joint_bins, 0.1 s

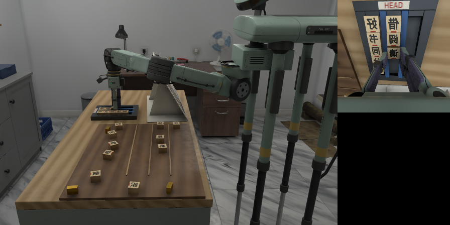R joints -28 107 92 84 75 93 -57, 779 -129 48, 0 6 -100, 4 -100 -6, 29. Torso joints 609. Base. Camera 519 1206 508, 0 -94 -35, -100 0 0

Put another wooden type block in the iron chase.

126 126 127 128 127 126 130 95 128 128 128 128
